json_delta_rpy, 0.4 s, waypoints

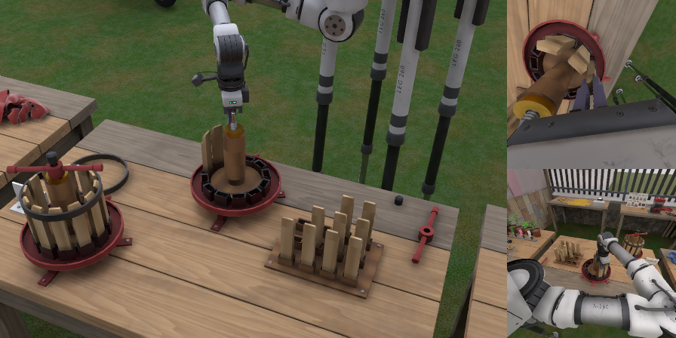R 623 2 189, 0 -1 -100, -51 -86 1, 8. Base. Camera 1329 1016 1016, -48 -62 -62, -79 61 -1

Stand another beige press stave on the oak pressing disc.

{"arm": {"position": {"x": 0.0, "y": 0.0, "z": 0.1}, "rotation": {"roll": 0.4, "pitch": -0.2, "yaw": -0.5}, "grip": 0.23}, "base": {"forward": 0.2, "left": 0.1, "turn_left": 0.0}}
